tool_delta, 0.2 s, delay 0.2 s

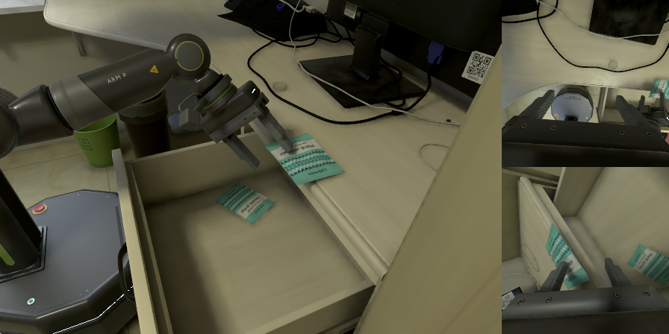R 35 350 457, 65 74 -19, -70 68 22, 69. L -6 111 787, 0 100 0, 40 0 -92, 110. Camera 574, 1 64 77, 100 -1 0

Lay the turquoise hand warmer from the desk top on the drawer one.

R500480497526500500452 L500500500500500500500
